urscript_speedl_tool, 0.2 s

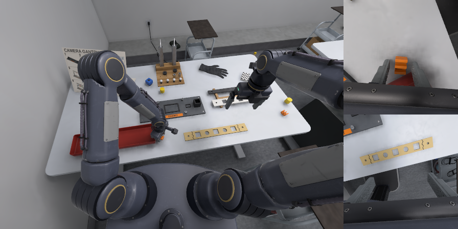R 301 485 346, 0 100 0, 100 0 0, 110. L -65 761 321, -1 100 0, -47 0 -88, 44. Base. Head 0 58. Camera 786, 0 85 53, 100 0 0

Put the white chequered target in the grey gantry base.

speedl(in_tool([0.000, 0.000, 0.000, 0.00, 0.00, 0.00]), a=5) # right
rq_move(0) # right
speedl(in_tool([-0.001, 0.003, 0.007, 0.00, 0.00, 0.00]), a=5) # left
rq_move(152) # left
set_base([0.000, 0.000, 0.00])
set_head([0.00, 0.00])
